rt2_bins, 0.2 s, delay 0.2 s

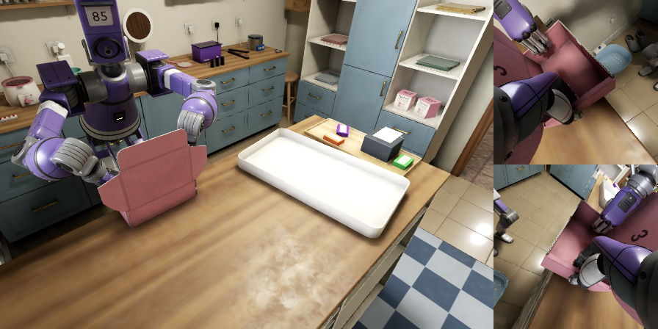R 593 -194 51, 0 -17 -99, 3 98 -17, 7, tips 15 36 124, 21 57 125, 4 58 126, -13 60 121. L 605 31 38, 0 35 -94, 1 94 35, 7, tips 15 -37 124, 20 -59 124, 5 -59 125, -13 -58 122. Base. Camera 1333 -301 685, -62 51 -60, 62 78 3

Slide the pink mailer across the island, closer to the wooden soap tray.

0 128 128 128 128 128 128 255 128 128 128 128 128 128 128 128 128 128 127 128 128 128 128 128 128 128 255 128 128 128 128 128 128 128 128 128 128 128 128 128 128 128
